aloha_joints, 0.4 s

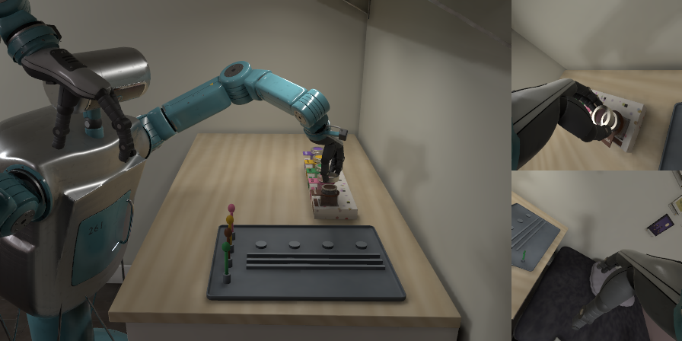R joints 170 60 -80 101 106 -114 45, 445 -314 360, 0 0 -100, 100 0 0, 96, tips 15 -12 123, 21 106 124, 4 106 125. L joints 147 29 -122 78 88 -100 116, 672 314 115, 0 0 -100, -20 -98 0, 39, tips 15 -20 124, 24 -74 125, 6 -74 125. Torso joints 58. Base. Camera 880 -840 566, -32 88 -36, 94 34 0
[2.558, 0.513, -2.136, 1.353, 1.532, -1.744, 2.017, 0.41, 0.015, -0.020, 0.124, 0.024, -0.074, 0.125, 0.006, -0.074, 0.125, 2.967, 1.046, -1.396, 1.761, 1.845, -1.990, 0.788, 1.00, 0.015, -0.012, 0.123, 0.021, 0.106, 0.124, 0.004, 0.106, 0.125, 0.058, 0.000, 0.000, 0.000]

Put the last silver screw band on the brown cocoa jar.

[2.543, 0.505, -2.173, 1.355, 1.550, -1.726, 2.072, 0.25, 0.017, -0.039, 0.120, 0.023, -0.064, 0.123, 0.006, -0.064, 0.122, 2.968, 1.046, -1.395, 1.760, 1.845, -1.991, 0.788, 1.00, 0.015, -0.012, 0.123, 0.021, 0.106, 0.124, 0.004, 0.106, 0.125, 0.058, 0.000, 0.000, 0.000]
